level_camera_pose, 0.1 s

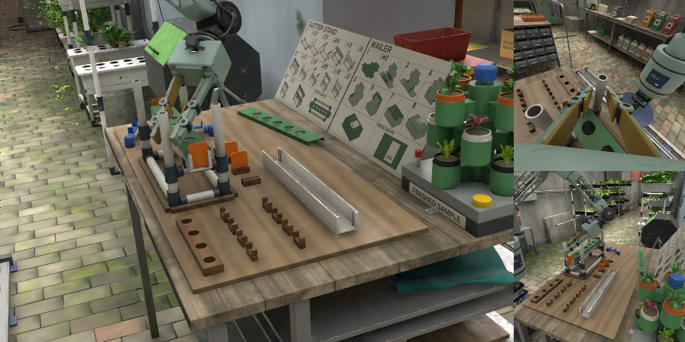R -227 435 1262, -34 57 -75, -91 0 41, 38. Base. Camera 628, -3 39 92, 100 7 0
R443609566466557425409500541038 B500500500

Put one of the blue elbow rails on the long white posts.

R444609566
